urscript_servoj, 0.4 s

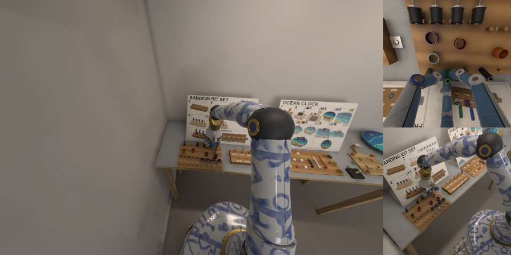R joints -18 38 13 92 -10 51 -41, 507 238 892, 0 1 -100, 24 97 1, 8, tips 0 -11 146, 11 6 146, -11 6 146. Torso joints 516. Base. Camera 15 180 1541, 64 25 -72, 36 -93 0
servoj([-0.3173, 0.6652, 0.2340, 1.6082, -0.1700, 0.8860, -0.7144])
rq_move(240)
set_thumb([0.000, -0.011, 0.146])
set_index([0.011, 0.006, 0.146])
set_middle([-0.011, 0.006, 0.146])
set_torso([0.516])
set_base([0.000, 0.000, 0.0000])

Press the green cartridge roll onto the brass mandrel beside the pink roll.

servoj([-0.2600, 0.5757, 0.2493, 1.6047, -0.1471, 0.9773, -0.7723])
rq_move(255)
set_thumb([0.000, -0.005, 0.143])
set_index([0.003, 0.002, 0.142])
set_middle([-0.003, 0.002, 0.141])
